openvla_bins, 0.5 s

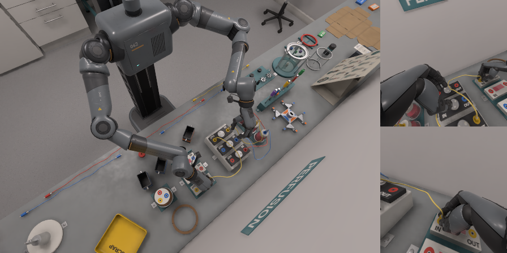R 95 268 928, 32 14 94, 61 73 -32, 0, tips 16 43 121, 25 61 128, 6 32 114, -14 43 56. L 222 25 857, -34 57 75, -61 -74 29, 32, tips 17 -23 124, 26 -71 125, 6 -71 124, -13 -40 66. Base. Camera 1780, 6 -40 -92

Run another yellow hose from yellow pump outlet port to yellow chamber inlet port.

129 123 115 128 128 128 0 128 128 128 128 128 128 128 128 128 128 128 128 128 128 128 128 128 128 85 128 128 128 128 128 128 128 128 128 128 128 128 128 128 128
